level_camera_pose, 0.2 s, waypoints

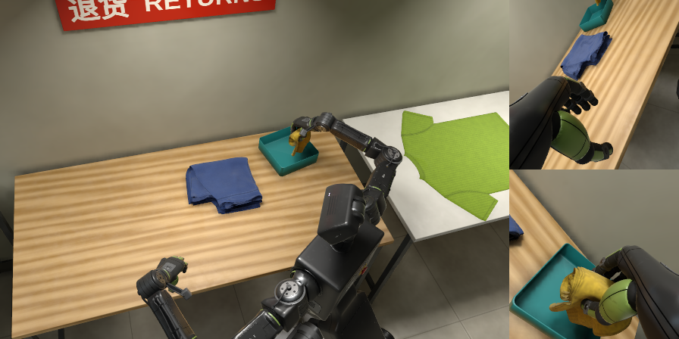R 306 1464 1430, -5 100 7, -61 -9 79, 21, tips 15 29 124, 21 65 126, 4 65 125, -13 60 122, -27 61 109. L -150 1410 685, 3 100 8, -33 8 -94, 59, tips 15 -10 125, 21 -84 125, 4 -84 125, -13 -85 121, -28 -87 110. Base. Camera 1673, 6 77 64, 100 -8 0
R576866607495600507439491579021t500500500i500500500m500500500r500500500l500500500 L463853421503600508467508406059t500500500i500500500m500500500r500500500l500500500 B500500500

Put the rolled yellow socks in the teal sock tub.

R575866612495600507442491581018t501502500i500499499l500501500 L463853421503600508467509406059i500501500m500501500l500501500
